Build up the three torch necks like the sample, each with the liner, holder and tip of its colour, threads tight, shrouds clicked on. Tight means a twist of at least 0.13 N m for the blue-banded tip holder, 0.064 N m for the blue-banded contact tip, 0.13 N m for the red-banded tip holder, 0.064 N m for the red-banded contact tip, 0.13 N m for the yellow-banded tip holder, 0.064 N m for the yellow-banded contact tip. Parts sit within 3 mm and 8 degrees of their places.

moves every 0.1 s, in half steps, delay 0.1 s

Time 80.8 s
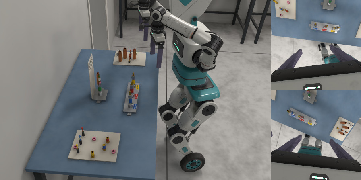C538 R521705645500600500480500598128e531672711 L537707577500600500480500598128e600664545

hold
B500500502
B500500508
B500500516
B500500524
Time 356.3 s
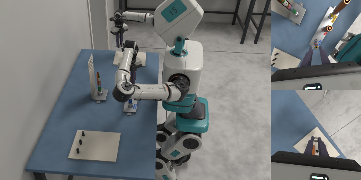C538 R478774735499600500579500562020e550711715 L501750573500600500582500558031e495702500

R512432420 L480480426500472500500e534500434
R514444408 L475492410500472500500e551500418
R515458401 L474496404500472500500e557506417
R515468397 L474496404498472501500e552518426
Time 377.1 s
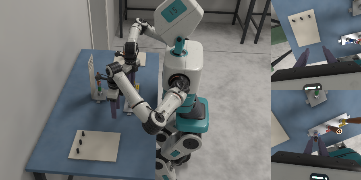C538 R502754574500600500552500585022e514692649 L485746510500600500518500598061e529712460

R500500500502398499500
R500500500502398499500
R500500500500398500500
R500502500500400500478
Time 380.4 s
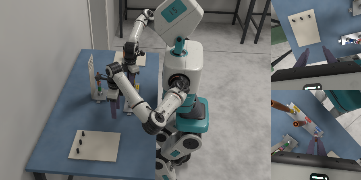C538 R502754574500600499540500408011e525675645 L485746510500600500517500598061e529712460

R503500501500606500500
R503500501500606500500e534466478
R503500501499606498500
R503500501500606500500
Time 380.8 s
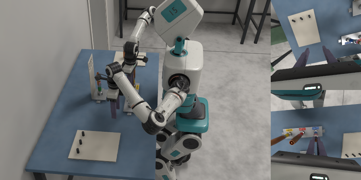C538 R502755574500600500461500408011e531668641 L485746510500600500518500598061e529712460

R503500501500604500515
R502500499500588500511
R502500499500564500500
R502500499500522500500
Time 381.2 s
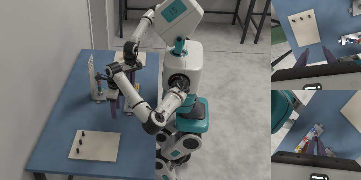C538 R502755575500600500408500461011e538663636 L485746510500600500518500598061e529712460

R500500500500478500500
R498500501500436500500
R498500501500410500500
R500500500500400500500
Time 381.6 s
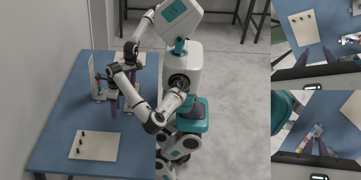C538 R502755574500600500413500450022e537663637 L485746510500600500518500598061e529712460

R500500500500398500500
R500500500500398500500e473524519
R500500500500398500500
R500500500500398500500
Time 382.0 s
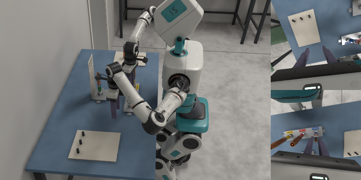C538 R502755574500600500473500404022e530669642 L485746510500600500518500598061e529712460

R500500500500398500500
R500500500500398500500
R500500500500398500500
R500502500500398500500e482526508
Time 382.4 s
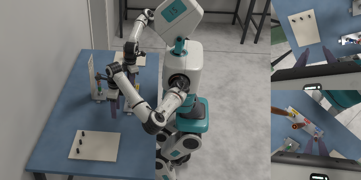C538 R502754574500600500549500413022e524676646 L485746510500600500518500598061e529712460

R500502500500398500500
R500500500500398500500
R500500500500398500500
R500500500500398500500
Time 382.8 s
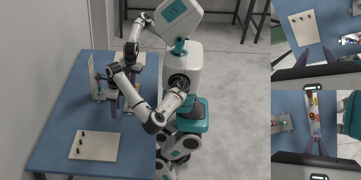C538 R502755574500600500596500473022e519682648 L485746510500600500517500598061e529712460

R500500500500398500500
R500500500500398500500e489520500
R500500500500398500500
R502500499500396500500
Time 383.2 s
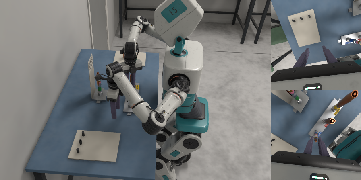C538 R502755574500600500587500549022e516688649 L485746510500600500518500598061e529712460

R501502502502396499500
R500500500502398499500
R499500498500398500500
R500500500500398500500
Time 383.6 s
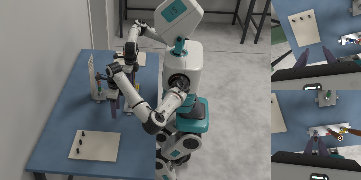C538 R502754574500600500526500597022e513694648 L485746510500600500518500598061e529712460

R501500502500398500500e495514498
R500500500500398500500
R500500500501400502478
R500502500500410500500
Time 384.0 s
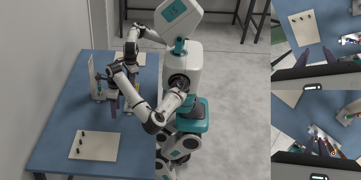C538 R502754575500600500450500586022e512698648 L485746510500600500518500598061e529712460

R500500500500426500500
R500500500500458500500
hold
hold
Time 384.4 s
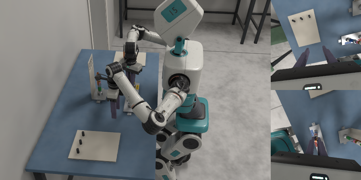C538 R502755575500600500413500549011e511701648 L485746510500600500518500598061e529712460

R500500500500500500500
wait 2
R500500500500532500500
R500500500500564500500
R500500500500584500500
